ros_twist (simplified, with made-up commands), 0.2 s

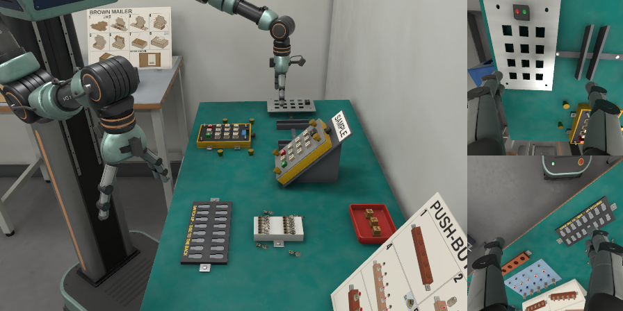R 476 -203 203, 0 0 -100, 0 100 0, 126, tips 0 -75 146, 12 74 147, -12 74 147. L 335 584 87, 0 -1 -100, 56 -83 1, 126, tips 0 75 145, 12 -74 147, -12 -74 146. Base. Camera 1031 -570 679, -53 66 -54, 79 61 -4

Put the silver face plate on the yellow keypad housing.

right_twist: {linear: {x: 0.000, y: 0.000, z: 0.000}, angular: {x: 0.00, y: 0.00, z: 0.00}}
right_gripper: {position: 0.126}
right_thumb: {thumb_x: 0.000, thumb_y: 0.000, thumb_z: 0.000}
right_index: {index_x: 0.000, index_y: 0.000, index_z: 0.000}
right_middle: {middle_x: 0.000, middle_y: 0.000, middle_z: 0.000}
left_twist: {linear: {x: 0.036, y: 0.179, z: -0.002}, angular: {x: 0.00, y: 0.00, z: 0.00}}
left_gripper: {position: 0.126}
left_thumb: {thumb_x: 0.000, thumb_y: 0.000, thumb_z: 0.000}
left_index: {index_x: 0.000, index_y: 0.000, index_z: 0.000}
left_middle: {middle_x: 0.000, middle_y: 0.000, middle_z: 0.000}
cmd_vel: {linear: {x: 0.000, y: 0.000}, angular: {z: 0.00}}
